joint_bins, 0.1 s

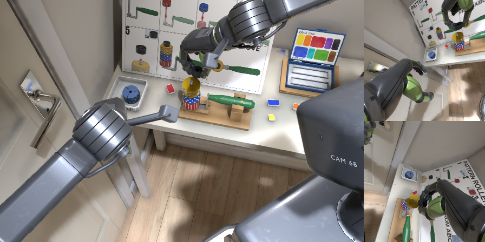R joints 120 33 -113 114 -105 56 -114, 475 -55 956, 1 -1 -100, 92 39 0, 18, tips 15 30 124, 24 62 125, 6 64 125, -10 43 56, -22 42 51. L joints 101 63 -82 135 -106 79 -120, 397 178 975, 0 0 -100, -97 26 0, 60, tips 15 -9 125, 24 -84 125, 6 -84 126, -10 -40 66, -21 -39 60. Torso joints 331. Base. Camera 39 235 1567, 46 -25 -85, -52 -85 -3

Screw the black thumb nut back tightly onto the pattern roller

126 127 128 126 127 127 128 7 128 128 128 128 128 128 128 128 128 128 128 128 128 128 128 128 128 128 128 128 128 128 159 128 128 128 128 128 128 128 128 128 128 128 128 128 128 128 128 128 128 128
